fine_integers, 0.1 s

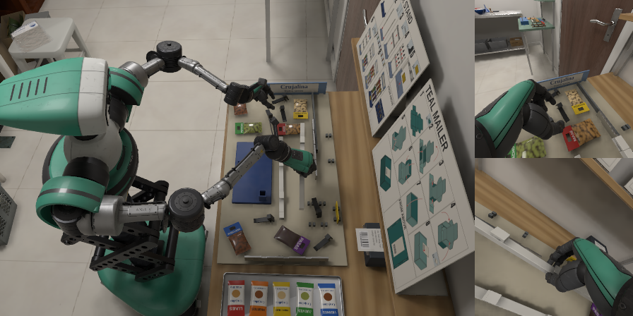R 663 91 904, 7 6 -100, 100 -2 7, 11, tips 15 34 124, 24 59 125, 6 59 125, -10 40 58, -21 40 53. L 557 372 943, 58 -1 -81, -1 -100 0, 22, tips 15 -21 124, 15 -73 126, 6 -43 74, -10 -40 66, -21 -39 60. Base. Camera 575 -680 2079, -10 57 -82, 100 6 -7
66309,9061,90362,22367,21901,1519,1062,1535,3364,12423,2387,5945,12528,634,5906,12543,-961,4040,5835,-2127,4006,5320,55688,37185,94326,29902,-196,9574,2194,1516,-2107,12437,1488,-7302,12556,606,-4300,7351,-987,-4005,6618,-2098,-3854,5977,0,0,0

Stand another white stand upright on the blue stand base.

65395,8562,92454,23286,20853,3661,0,1720,5476,11635,2228,5012,12209,557,4767,12041,-966,4120,5667,-2108,4065,5228,55683,37143,94341,29912,-194,9571,2200,1502,-2119,12436,1495,-7178,12553,587,-4335,7368,-993,-4014,6561,-2144,-3864,5898,4,3,0
